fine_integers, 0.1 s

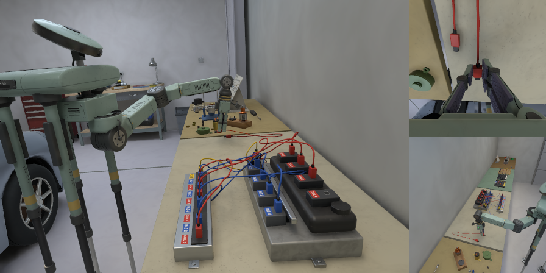R 610 430 74, -16 -5 -99, 34 -94 0, 18. Base. Camera 935 -916 447, -29 91 -29, 96 28 -8
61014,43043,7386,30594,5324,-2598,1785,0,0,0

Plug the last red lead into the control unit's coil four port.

62564,38604,9986,30797,5359,-1259,1,-7,-12,0
